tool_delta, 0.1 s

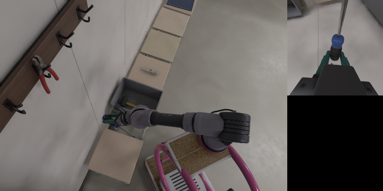R -113 1058 394, -69 69 21, -46 -21 -86, 33. Camera 2287, 7 89 45, 100 -8 0

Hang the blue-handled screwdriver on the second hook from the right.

R455501463503491496494
